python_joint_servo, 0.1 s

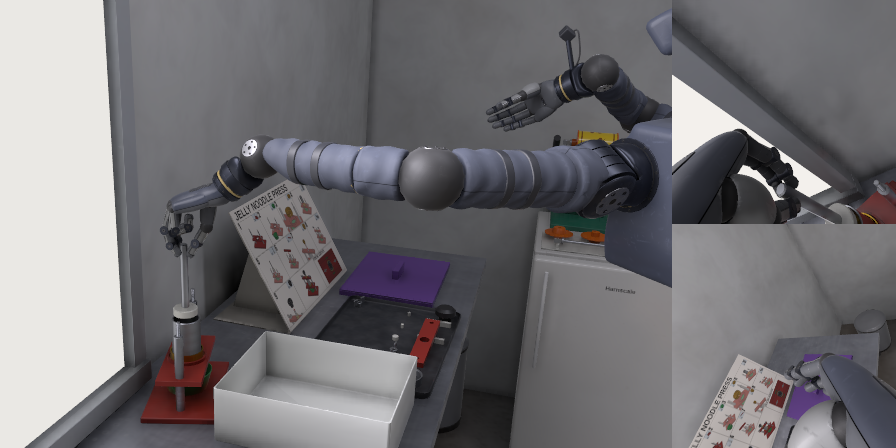R joints 95 12 -64 122 47 -99 162, 458 110 503, 38 84 -38, 81 -50 -30, 96, tips 15 -12 123, 21 106 124, 4 106 125, -13 107 122, -28 104 102. L joints 31 96 -36 68 64 -50 41, 424 816 289, 4 18 -98, -57 -80 -17, 5, tips 16 -37 125, 23 -57 125, 7 -56 126, -10 -43 55, -22 -42 51. Torso joints 848. Base. Camera -732 1150 711, 84 -46 -30, -47 -88 4
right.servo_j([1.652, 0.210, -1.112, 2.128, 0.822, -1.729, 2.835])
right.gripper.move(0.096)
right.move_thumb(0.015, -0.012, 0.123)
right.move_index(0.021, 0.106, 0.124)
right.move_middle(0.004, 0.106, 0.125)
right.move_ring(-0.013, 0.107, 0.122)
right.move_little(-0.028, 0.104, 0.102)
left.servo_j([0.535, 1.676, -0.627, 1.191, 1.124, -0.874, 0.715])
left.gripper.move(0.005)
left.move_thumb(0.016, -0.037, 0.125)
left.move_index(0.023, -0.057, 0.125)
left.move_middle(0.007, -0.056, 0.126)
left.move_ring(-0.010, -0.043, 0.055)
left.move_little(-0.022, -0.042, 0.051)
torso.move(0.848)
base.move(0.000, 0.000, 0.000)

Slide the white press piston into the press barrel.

right.servo_j([1.652, 0.211, -1.111, 2.129, 0.822, -1.729, 2.835])
left.servo_j([0.530, 1.677, -0.637, 1.191, 1.125, -0.861, 0.724])
left.gripper.move(0.000)
left.move_thumb(0.015, -0.054, 0.118)
left.move_index(0.022, -0.050, 0.122)
left.move_middle(0.006, -0.046, 0.121)
left.move_ring(-0.010, -0.043, 0.056)
left.move_little(-0.021, -0.041, 0.051)
